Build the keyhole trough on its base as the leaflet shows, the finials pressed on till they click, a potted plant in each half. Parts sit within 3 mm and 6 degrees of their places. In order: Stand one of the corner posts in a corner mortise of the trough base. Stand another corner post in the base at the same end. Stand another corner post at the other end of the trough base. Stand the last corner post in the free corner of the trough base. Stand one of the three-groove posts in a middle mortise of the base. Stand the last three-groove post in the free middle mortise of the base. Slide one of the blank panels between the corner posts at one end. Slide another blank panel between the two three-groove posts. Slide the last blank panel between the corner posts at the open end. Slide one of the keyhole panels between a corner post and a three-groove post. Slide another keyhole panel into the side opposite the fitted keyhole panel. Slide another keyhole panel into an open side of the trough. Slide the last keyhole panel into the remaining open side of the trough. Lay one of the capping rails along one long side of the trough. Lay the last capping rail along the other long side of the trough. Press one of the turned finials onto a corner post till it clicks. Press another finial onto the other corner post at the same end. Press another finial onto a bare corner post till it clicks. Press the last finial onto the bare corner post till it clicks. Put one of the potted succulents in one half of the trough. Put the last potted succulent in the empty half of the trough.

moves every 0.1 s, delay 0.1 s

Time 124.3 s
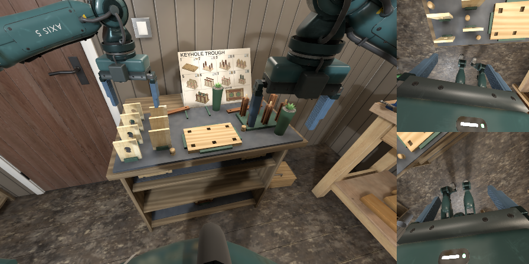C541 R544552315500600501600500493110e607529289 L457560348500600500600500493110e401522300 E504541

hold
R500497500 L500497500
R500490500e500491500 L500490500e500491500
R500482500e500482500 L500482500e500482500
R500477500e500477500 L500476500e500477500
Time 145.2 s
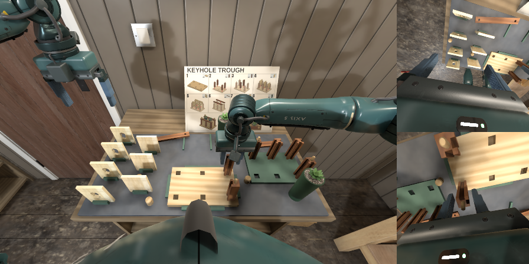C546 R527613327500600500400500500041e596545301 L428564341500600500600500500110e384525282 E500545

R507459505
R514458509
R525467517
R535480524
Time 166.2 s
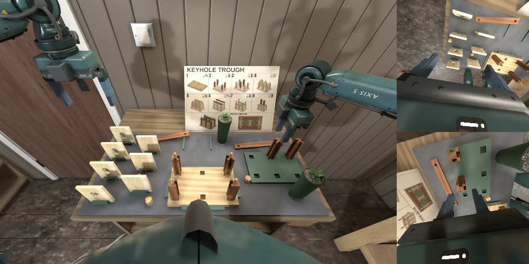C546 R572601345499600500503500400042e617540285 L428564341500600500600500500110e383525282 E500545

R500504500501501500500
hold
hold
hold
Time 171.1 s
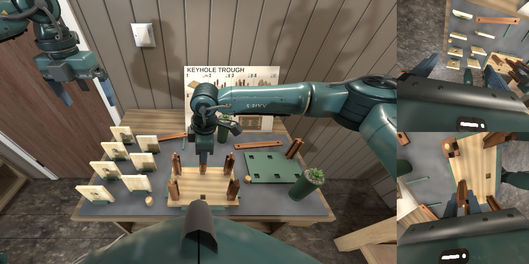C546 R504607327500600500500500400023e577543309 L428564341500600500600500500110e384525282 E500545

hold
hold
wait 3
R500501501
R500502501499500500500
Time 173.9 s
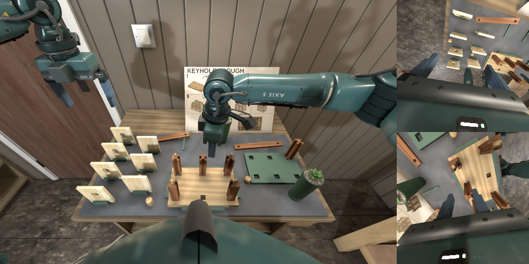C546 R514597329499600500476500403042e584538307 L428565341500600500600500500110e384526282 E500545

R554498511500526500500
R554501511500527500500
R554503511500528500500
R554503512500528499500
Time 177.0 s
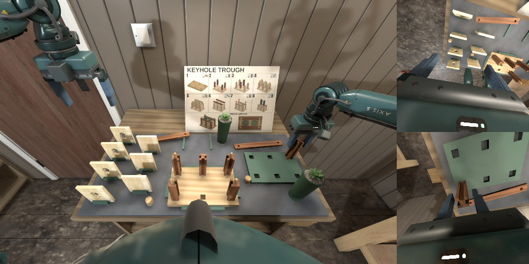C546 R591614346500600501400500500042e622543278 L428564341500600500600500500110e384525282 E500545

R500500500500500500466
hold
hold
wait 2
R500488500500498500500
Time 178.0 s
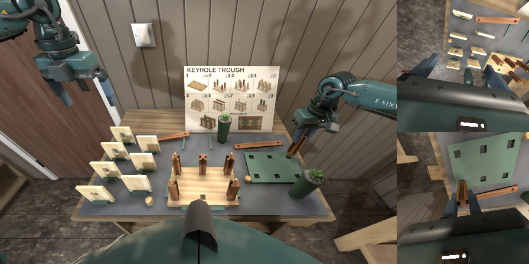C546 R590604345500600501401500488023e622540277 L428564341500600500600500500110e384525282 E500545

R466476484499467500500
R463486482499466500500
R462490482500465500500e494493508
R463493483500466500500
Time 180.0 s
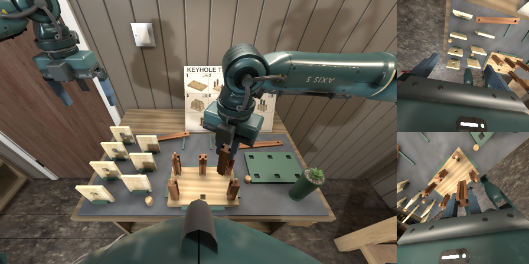C546 R515581310500600500590500456023e590530304 L428564341500600500600500500110e384525282 E500545

R477540489500470501500e479518509
R488546494500479501500
R496544498500490500500
R499535500500496500500
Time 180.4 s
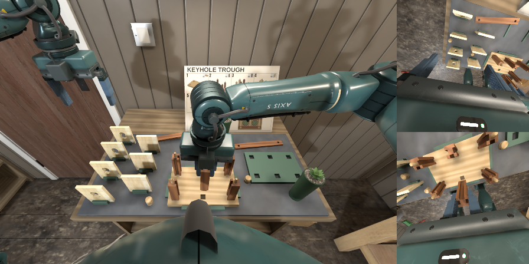C546 R505596305499600500600501497023e580537308 L428563341500600500600500500110e384525282 E500545

R500524500
R500512500
R500504500
hold
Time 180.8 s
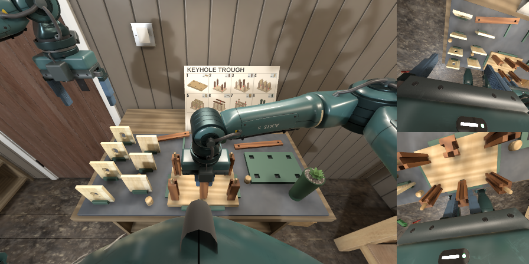C546 R504607305499600500600501501023e579543309 L428564341500600500600500500110e384525282 E500545

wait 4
R500501500
R500502501
R500504501
R500505500
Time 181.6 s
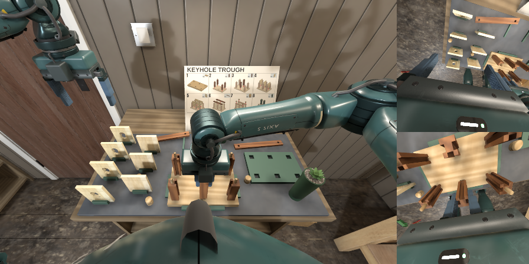C546 R504608305499600500600501500023e579544309 L428563341500600500600500500110e384525282 E500545

R500507500
R500508500
R500507500
R500506500
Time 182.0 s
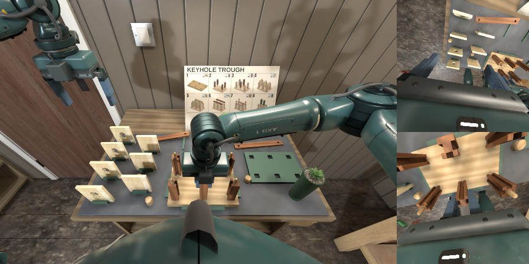C546 R504611305499600500600501500023e579545309 L428563341500600500600500500110e384525282 E500545

R500504500
hold
R500502500
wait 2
R500502500500500500519
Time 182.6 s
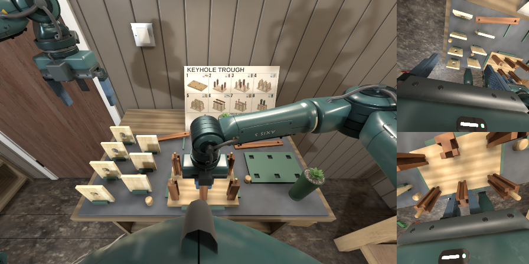C546 R504612305500600500600500501023e579546309 L428563341500600500600500500110e384525282 E500545

hold
hold
hold
hold
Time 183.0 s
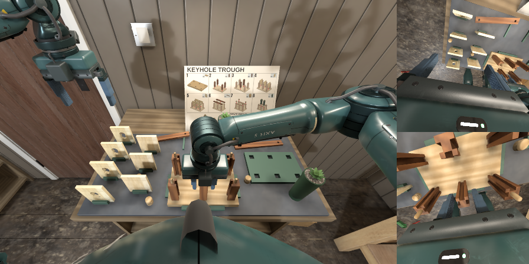C546 R504613305500600500600500501042e579546309 L428564341500600500600500500110e384525282 E500545

hold
R501485500 L509510497500491501460
R504469500 L517520495500481501460
R513460501 L522525493500475500460
R523459502 L522525493500471500460
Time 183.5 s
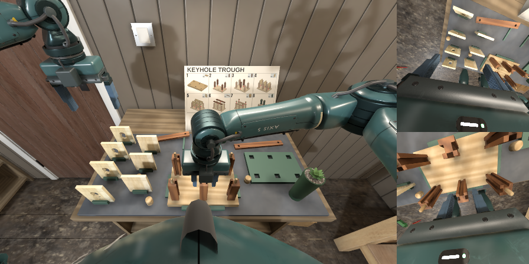C546 R505606305500600500600500500042e580543308 L432568340500600500599500514098e384526283 E500545

R534465503 L522524493500469500460
R543474503 L521523494500469500460
R548483503 L519523494501469500460
R550488503 L518524494501468500466
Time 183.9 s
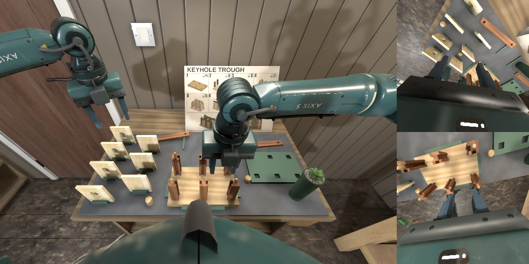C546 R519591306499600500600501501042e594535303 L441578337500600499584500555062e386529286 E500545

R550489504 L516525495500468500500e506503507
R551489504 L514526496500469500500e506505507
R551490504 L512527496500469500500e506509507
R550490504 L510531496500469500500e505511506
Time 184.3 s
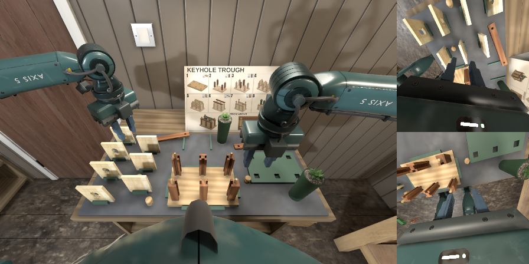C546 R540586308499600500600501501042e613534288 L448589335500600500550500587028e388532288 E500545

R550489504 L507531497500472500500
R550489504500501499500 L504530498501476500500
R549490503 L503525500501483500500
R547491504 L501519500500489500500
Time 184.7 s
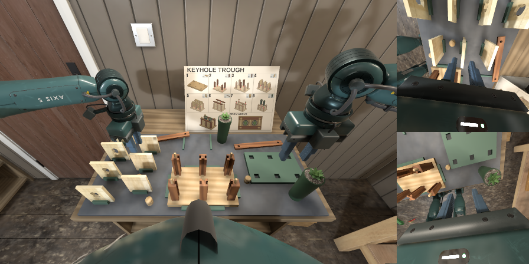C546 R562582309499600500600501500042e627534270 L451602333500600500510500599028e390537291 E500545

R541495504 L500511500
R531501502
R518509501 L500500500500500500500
R508514501
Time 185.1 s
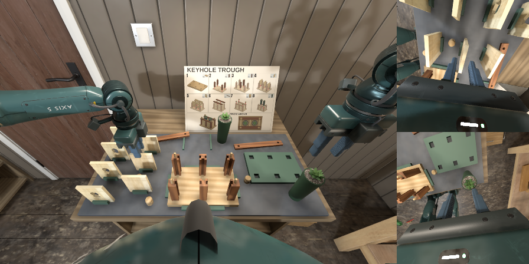C546 R580580311500600500600500500042e632536257 L452608333500600500500500600028e391539291 E500545

R503511501
R500504500 L500500500
hold
hold
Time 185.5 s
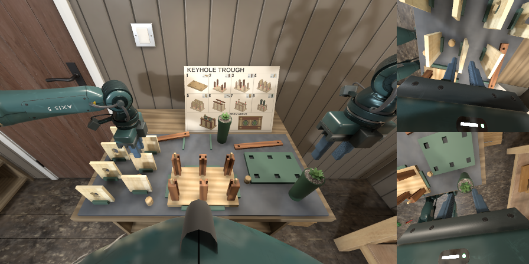C546 R582584311500600500600500500042e633537256 L452608333500600499500501600028e391539291 E500545

hold
L500511500501499499500
L500521500
L500522500500500499500
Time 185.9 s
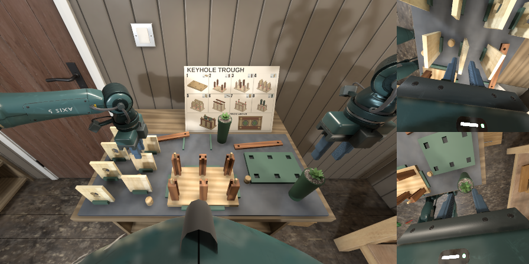C546 R582584311500600500600500500042e632537256 L452611333501600500499500600028e390540291 E500545

L500516501
L500510500
hold
hold
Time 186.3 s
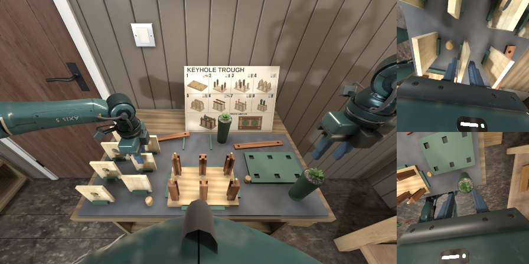C546 R582584311500600500600500500042e633537256 L452617333501600500500500600028e391543291 E500545

L500500500500500500472
hold
hold
hold
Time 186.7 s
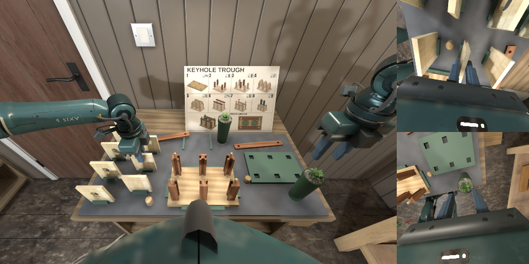C546 R582584311500600500600500500042e633537256 L452617333501600500500500600010e391543291 E500545

hold
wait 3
L500489500
L500477500500503500500
L503465499500513500500
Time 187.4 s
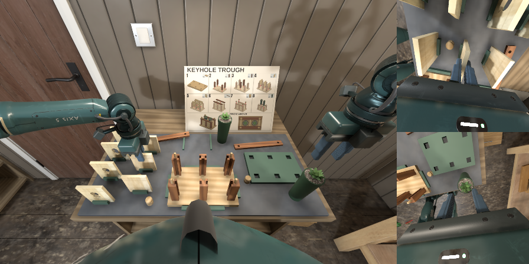C546 R582584311500600500600500500042e633537256 L452615333501600500500500600008e391543291 E500545

L506459497500524500500
L511460494500530500500e503479502
Re500497498 L516465491500532500500e505481504
L520471489500532500500
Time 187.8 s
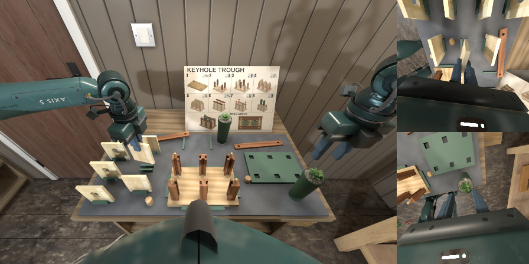C546 R582584311500600500600500500042e633537256 L454599332502600500530499595008e390535291 E500545

L523475488500533500500
L524478487500533500500
L525480486500532501500
L527481486500532500500
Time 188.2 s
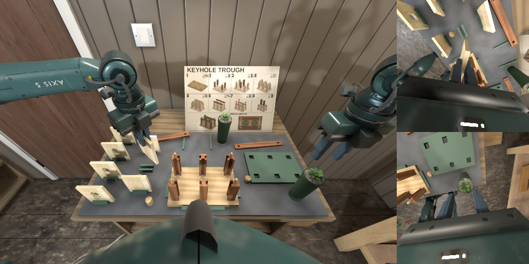C546 R582584311500600500600500500042e633536256 L463588327501600500571499570008e395531294 E500545

L527480485500533500500
L527480485499531500500
L525482486500527500500
L523489488500522500500
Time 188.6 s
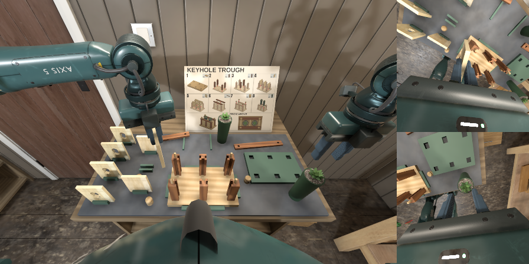C546 R582584311500600500600500500042e633536256 L475579320500600500596500529008e402527299 E500545

L518497490500517500500e515494507
L511507494499511500500
L504513498500506500500
L501511500
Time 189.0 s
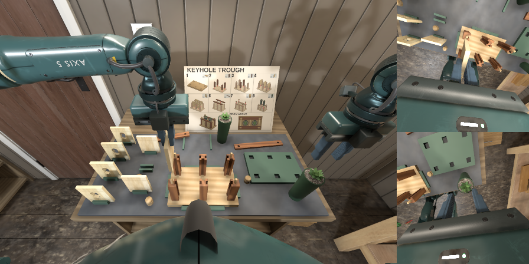C546 R582584311500600500600500500042e632536256 L482578316500600500600500503008e408525302 E500545

L500505500
L500501500500500500500
hold
hold
hold
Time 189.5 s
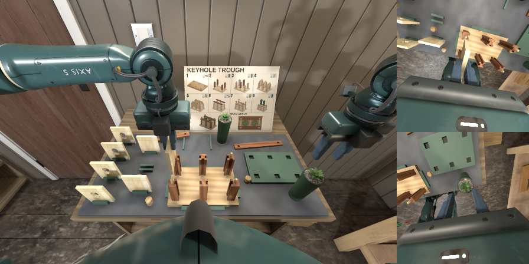C546 R582584311500600500600500500042e633536256 L483581316500600500600500501008e408527302 E500545

hold
L500503499499501500500
L499507498
L499511499
L499514499
L500513500
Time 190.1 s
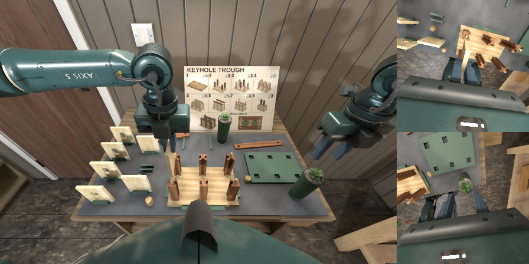C546 R582584311500600500600500500042e633536256 L483583315500600499600500500008e408528303 E500545

L500509500
L500508500
L500507500
L500504500
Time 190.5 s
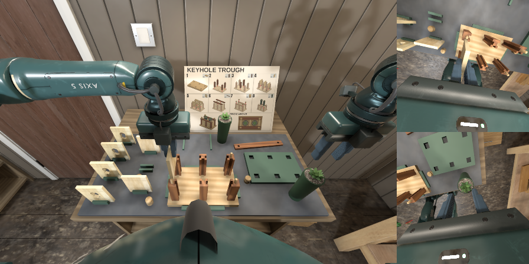C546 R582584311500600500600500500042e632536256 L483588315500600499600500500008e408531303 E500545

hold
hold
L500509500
L500519500
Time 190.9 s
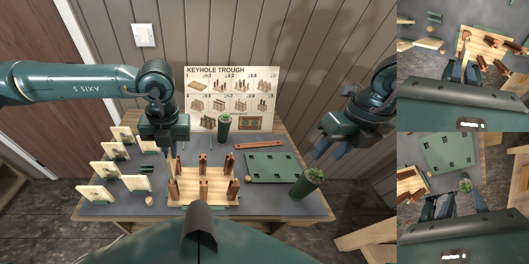C546 R582584311500600500600500500042e632536256 L483589315500600499600500500008e408531303 E500545

L500528500
L500533500
L500534499
L500532499
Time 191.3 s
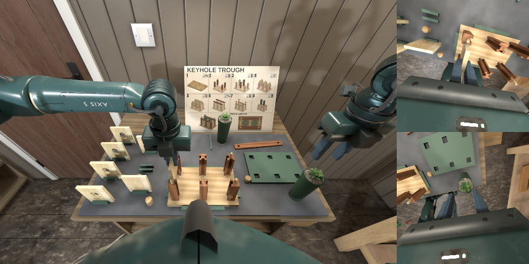C546 R582584311500600500600500500042e633536256 L483600315500600499600500500008e409537304 E500545

L500524500
L500516500
L500509500
L499506499500500500520
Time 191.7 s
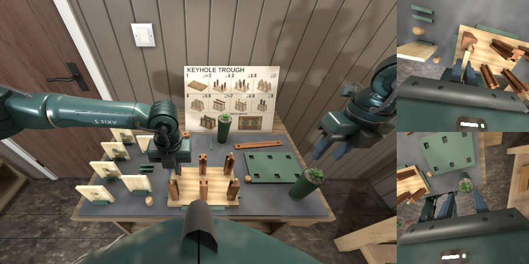C546 R582584311500600500600500500042e633536256 L483611315500600499600500500008e409543304 E500545

hold
hold
hold
hold
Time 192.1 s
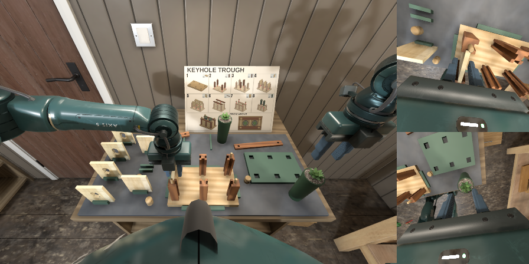C546 R582584311500600500600500500042e633536256 L483613315500600499600500500028e409544304 E500545

hold
L499484502500493500500
L497469505500485500500e496481499
L491464512500477500500
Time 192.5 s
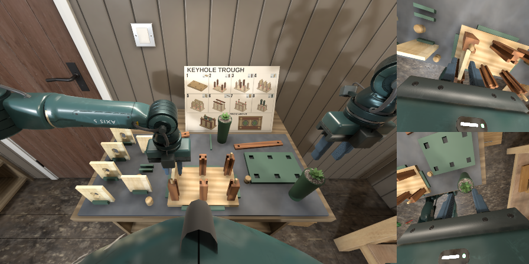C546 R582584311500600500600500500042e633536256 L482608316501600499600499507028e409542304 E500545

L485467520500471500500
L479478527500468500500
L476492530500468500500
L475500531500468500500
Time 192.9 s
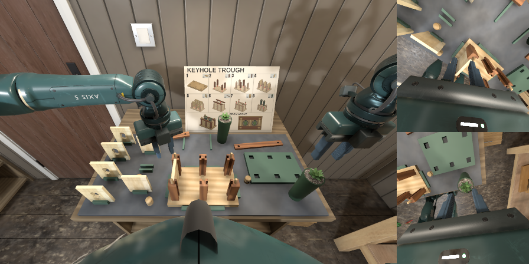C546 R582584311500600500600500500042e633536256 L475597325501600499588499548028e404535301 E500545

L476504530500468500500
L476506530500467500500
L475507530501467500500
L474507531501468501500
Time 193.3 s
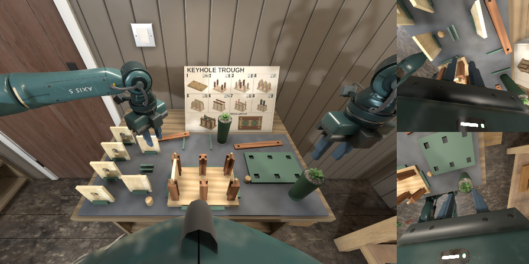C546 R582584311500600500600500500042e632536256 L465598338502600499554500584028e400537299 E500545

L474507532500468501500
L476510531500472500500e502502501
L479513527501476500500
L487516516501484500500
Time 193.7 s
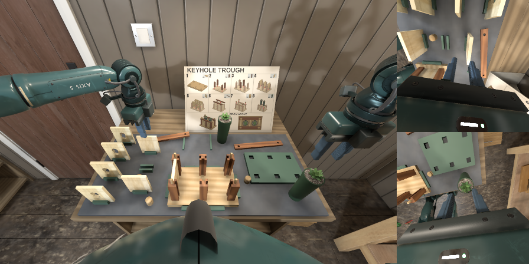C546 R582584311500600500600500500042e632536256 L454602352502600500512500599028e400538298 E500545

L495517507500491500500
L499511502500496500500
hold
hold
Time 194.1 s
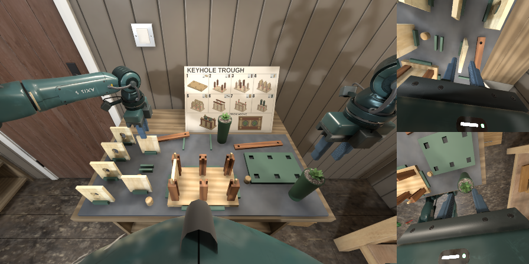C546 R582584311500600500600500500042e632536256 L451608355502600500499500600028e401541299 E500545

hold
hold
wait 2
L500511500
L501522500
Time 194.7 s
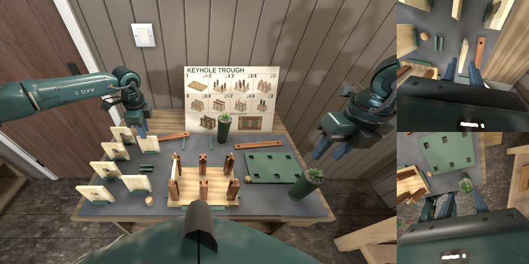C546 R582584311500600500600500500042e632536256 L451608355502600500500500600028e401541299 E500545

L501523499
L501517500
L500509500
L500504500
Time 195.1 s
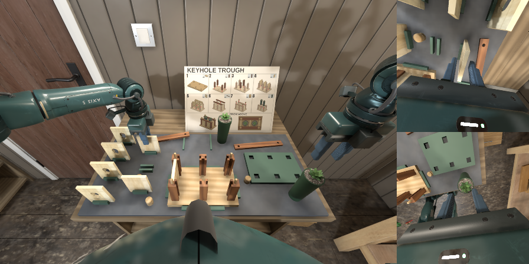C546 R582584311500600500600500500042e633536256 L452617355502600500500500600028e402545300 E500545

hold
hold
L500500500500500500472
hold
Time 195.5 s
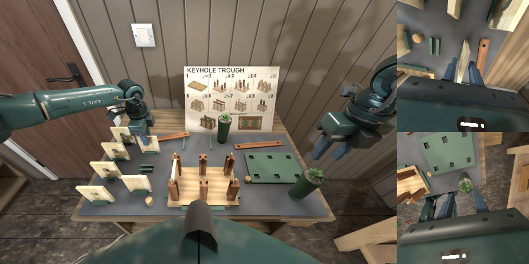C546 R582584311500600500600500500042e633536256 L452617355502600500500500600028e402546300 E500545

hold
hold
hold
hold
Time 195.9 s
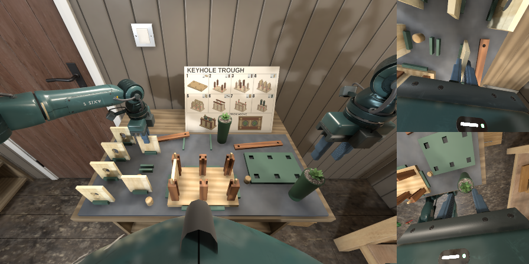C546 R582584311500600500600500500042e633536256 L452617355502600500500500600008e402546300 E500545

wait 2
L500488500
L500475500
L501461499500505500500
L504453497500511500500
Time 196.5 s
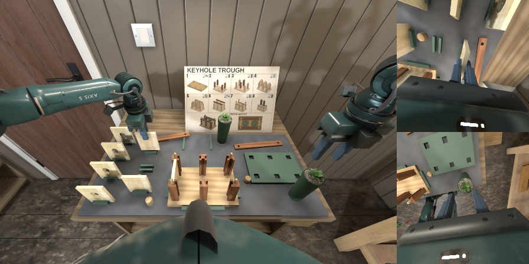C546 R582584311500600500600500500042e633536256 L452610355502600500500500600008e401543299 E500545

L511450492500517500500
L519454486500522501500
L529461480500527501500
L536469475500530500500e511482505
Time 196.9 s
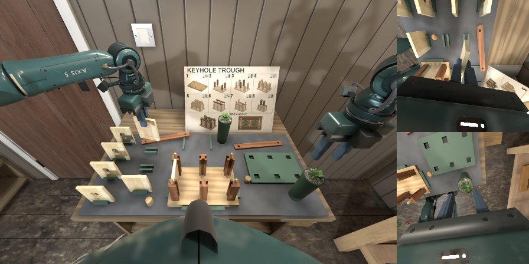C546 R582584311500600500600500500042e633536256 L458589350501600501529499596008e401535299 E500545

L540476472499531500500
L541480470499532500500
L543481470500533500500
L543482471500533500500
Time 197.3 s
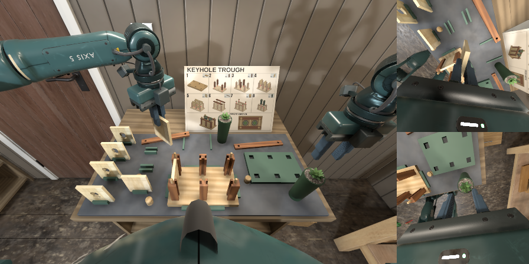C546 R582583311500600500600500500042e632536256 L475579337501600500570499572008e407528302 E500545

L543482470499532500500
L543483470499531500500
L541486470500528500500
L538492473500525499500
